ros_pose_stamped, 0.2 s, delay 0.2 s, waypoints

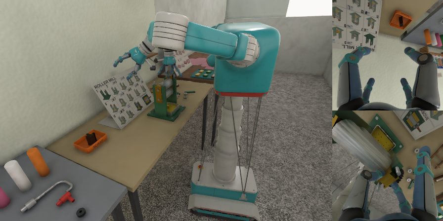R 403 -99 238, 1 2 -100, -25 -97 -2, 21, tips 0 -17 123, 85 0 118, 0 17 123, -85 0 118. L 546 237 381, 77 10 -63, -53 66 -54, 96, tips 0 55 123, 55 0 123, 0 -55 123, -55 0 123. Base. Camera 152 1015 619, 22 -84 -49, -97 -22 -6
right_pose: {position: {x: 0.4025, y: -0.0993, z: 0.2379}, orientation: {x: -0.992, y: 0.128, z: -0.003, w: 0.008}}
right_gripper: {position: 0.0209}
right_thumb: {thumb_x: 0.0000, thumb_y: -0.0170, thumb_z: 0.1234}
right_index: {index_x: 0.0848, index_y: 0.0000, index_z: 0.1177}
right_middle: {middle_x: 0.0000, middle_y: 0.0173, middle_z: 0.1225}
right_ring: {ring_x: -0.0848, ring_y: 0.0000, ring_z: 0.1177}
left_pose: {position: {x: 0.5456, y: 0.2373, z: 0.3815}, orientation: {x: -0.392, y: 0.814, z: -0.136, w: 0.407}}
left_gripper: {position: 0.0962}
left_thumb: {thumb_x: 0.0000, thumb_y: 0.0547, thumb_z: 0.1233}
left_index: {index_x: 0.0551, index_y: 0.0000, index_z: 0.1230}
left_middle: {middle_x: 0.0000, middle_y: -0.0550, middle_z: 0.1235}
left_ring: {ring_x: -0.0547, ring_y: 0.0000, ring_z: 0.1233}
base: {forward: 0.0000, left: 0.0000, turn_left: 0.000}

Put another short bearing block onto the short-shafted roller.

right_pose: {position: {x: 0.4027, y: -0.0993, z: 0.2387}, orientation: {x: -0.991, y: 0.132, z: -0.003, w: 0.008}}
right_gripper: {position: 0.0304}
right_thumb: {thumb_x: 0.0000, thumb_y: -0.0219, thumb_z: 0.1227}
right_index: {index_x: 0.0866, index_y: 0.0000, index_z: 0.1171}
right_middle: {middle_x: 0.0000, middle_y: 0.0228, middle_z: 0.1224}
right_ring: {ring_x: -0.0866, ring_y: 0.0000, ring_z: 0.1171}
left_pose: {position: {x: 0.5451, y: 0.2364, z: 0.3814}, orientation: {x: -0.392, y: 0.814, z: -0.136, w: 0.407}}
left_gripper: {position: 0.0965}
left_thumb: {thumb_x: 0.0000, thumb_y: 0.0554, thumb_z: 0.1233}
left_index: {index_x: 0.0554, index_y: 0.0000, index_z: 0.1231}
left_ring: {ring_x: -0.0558, ring_y: 0.0000, ring_z: 0.1231}
base: {forward: 0.0000, left: 0.0001, turn_left: -0.001}
